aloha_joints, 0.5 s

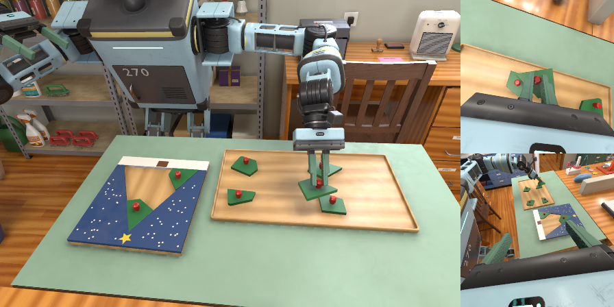R joints 94 40 -18 121 -73 88 -10, 412 -129 343, 15 85 -51, 99 -10 13, 110. L joints 114 84 -90 96 -107 45 24, 577 560 90, 68 6 -73, 9 -100 0, 15. Torso joints 395. Base. Camera 1134 442 593, -78 -13 -61, -13 99 -4
[1.993, 1.471, -1.578, 1.674, -1.864, 0.790, 0.415, 0.13, 1.640, 0.690, -0.314, 2.115, -1.274, 1.528, -0.171, 1.00, 0.395, 0.000, 0.000, 0.000]

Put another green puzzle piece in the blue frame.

[2.048, 1.285, -1.636, 1.964, -2.273, 1.129, 1.152, 0.00, 1.638, 0.691, -0.314, 2.116, -1.274, 1.527, -0.172, 1.00, 0.396, 0.000, 0.000, 0.000]
